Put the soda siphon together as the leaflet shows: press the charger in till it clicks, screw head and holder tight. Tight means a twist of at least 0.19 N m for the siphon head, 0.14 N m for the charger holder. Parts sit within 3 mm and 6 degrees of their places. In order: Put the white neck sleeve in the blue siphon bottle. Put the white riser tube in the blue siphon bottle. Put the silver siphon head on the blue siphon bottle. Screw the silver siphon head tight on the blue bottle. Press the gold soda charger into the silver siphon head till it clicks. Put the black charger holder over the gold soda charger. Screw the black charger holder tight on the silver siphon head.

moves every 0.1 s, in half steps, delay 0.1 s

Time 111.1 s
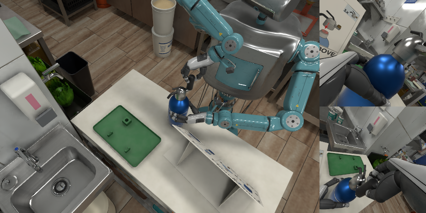C557 R535678401491600499401491507019t509530624i526563625m506566625e520609452 L525725395432512572573499569095t515510624i521400625m504400627e647712371

Rt501499500i499502500m500502500 Lt500501500i500498500m500498500
R500500500500502500500t501499500i499502500m500503500 Lt500501500i500499500m500497500
Rt502494500i499505500m500506500 Lt500504498i500494498m500493498
Rt504491500i499509500m500507500 Lt500509495i500490495m500489495
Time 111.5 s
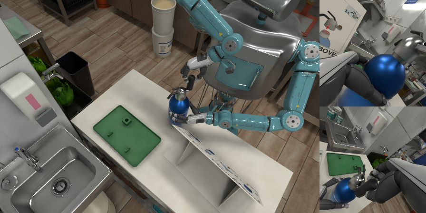C557 R534678401491600499401491508025t509527624i525566625m505569626e520609451 L526725395432512572572499569096t515513623i521396625m504398627e647713371

Rt505492500m501504500 Li500489493
R500500500t504496500i499504500 Lt500504497i500494496
Rt502500501 Li500499499
Ri500499500 Lm500499499
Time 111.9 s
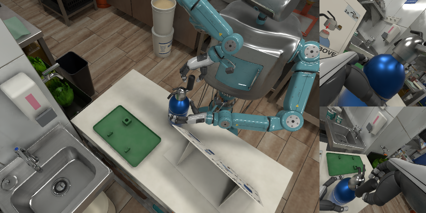C557 R534678401491600499401491508039t514519624i524574625m506574626e520609451 L526725395432512572572499569096t515520618i521386619m504388622e647713372

R500494502t501497500i500503500m500503500 L502494498t500503499i500497498m500494496
R498458506t501491500i500508500m500509500 L515460483t497505497i500495496m500493495
R493424516498496500500t501490500i500510500m500510500 L532424464t498505497
R484426547492490500500 L550414454500496500500t498503498i500497498
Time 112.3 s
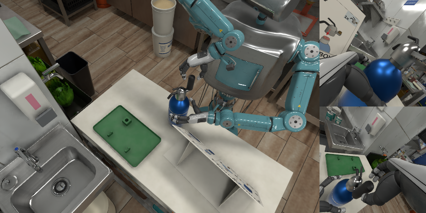C557 R534672402491600498401491508049t515515624i524579625m506579626e520608453 L528719392432512572572499569096t514523617i521383617m504382618e648711370

R473444577488486501500t500496500 L562422451500490500500t502501499
R466454594486482499500 L570434451500486500500
R466456594486482499500 L578442446500484500500e584484492
R466458592486482499500e437548613 L582446444500482500500e586480496
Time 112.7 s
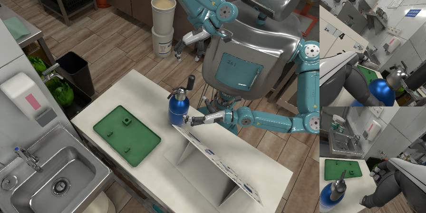C557 R528660418493599488400492497059t515510625i524584625m506584626e511607474 L541704382426513566566499575096t515525616i521381616m504380617e662705364

R468460586488484501500e436566593 L576450448500482500500e578480500
R478476555494490500500 L547470468
hold
L500498496500500502500
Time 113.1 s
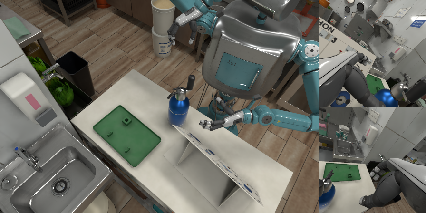C557 R523653432494598479401492488059t515509625i524584625m506584626e499618494 L554695373420513558559499581096t515525616i521381616m504380617e678701364

hold
R498500500500500500500 L500500502
R498500502
hold
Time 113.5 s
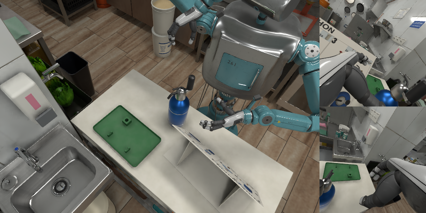C557 R523653432494598480401492488059t515509625i524584625m506584626e499618494 L554695373420513558559499581096t515525616i521381616m504380617e678701364

hold
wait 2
R502500500
hold
hold
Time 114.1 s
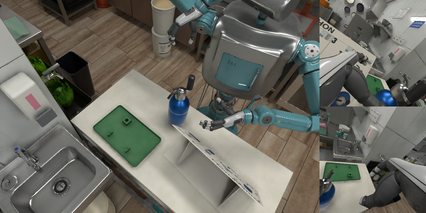C557 R523654432494598480401492488059t515509625i524584625m506584626e499618494 L554695372420513558559499581096t515525616i521381616m504380617e678701364

hold
hold
hold
hold
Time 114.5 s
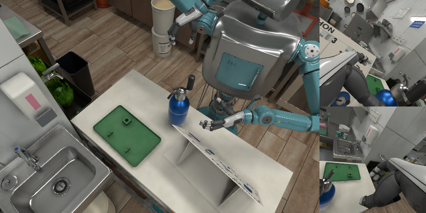C557 R523653432494598480401492488059t515509625i524584625m506584626e499618494 L554695372420513558559499581096t515525616i521381616m504380617e678701364

hold
hold
hold
hold
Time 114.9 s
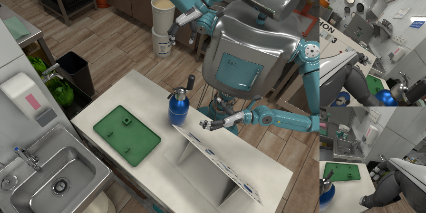C557 R523653432494598480401492488059t515509625i524584625m506584626e499618494 L554695372420513558559499581096t515525616i521381616m504380617e678701364

done
